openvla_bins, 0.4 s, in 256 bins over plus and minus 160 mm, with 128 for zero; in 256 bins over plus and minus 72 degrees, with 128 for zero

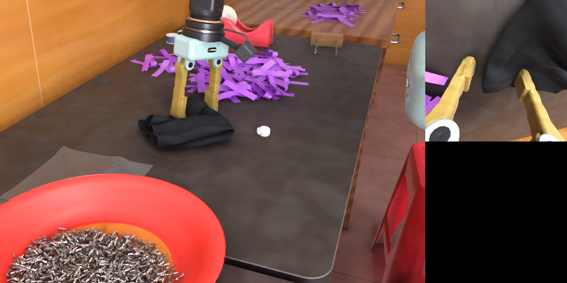R -30 -60 854, -12 92 38, -71 18 -68, 60. Camera 1026, 2 -88 -47

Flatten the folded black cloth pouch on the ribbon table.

136 125 135 125 127 130 76
